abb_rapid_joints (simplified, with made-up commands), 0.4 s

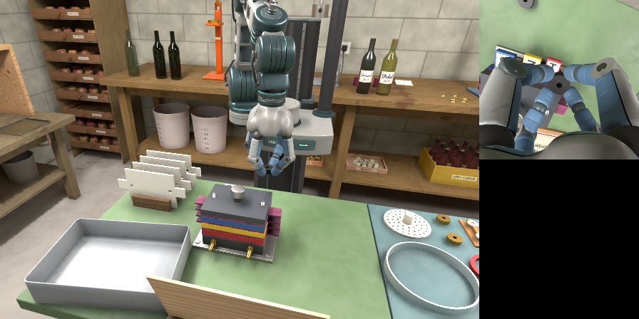R joints 42 -64 7 114 0 59 -42, 495 9 156, 1 0 -100, 46 89 0, 25, tips 0 -22 157, 22 0 157, 0 22 156, -22 0 157. Torso joints 545. Base. Camera 1117 77 510, -86 -19 -48, -22 98 1
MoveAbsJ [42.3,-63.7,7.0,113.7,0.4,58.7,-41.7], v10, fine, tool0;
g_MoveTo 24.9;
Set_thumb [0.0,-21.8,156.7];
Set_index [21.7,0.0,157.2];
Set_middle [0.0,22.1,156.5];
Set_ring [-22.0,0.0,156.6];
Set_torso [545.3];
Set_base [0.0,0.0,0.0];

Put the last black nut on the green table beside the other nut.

MoveAbsJ [44.9,-71.4,2.6,132.0,-0.1,45.5,-36.2], v300, fine, tool0;
g_MoveTo 9.6;
Set_thumb [0.0,-11.7,152.2];
Set_index [4.2,0.0,148.7];
Set_middle [0.0,6.6,149.0];
Set_ring [-5.5,0.0,149.1];
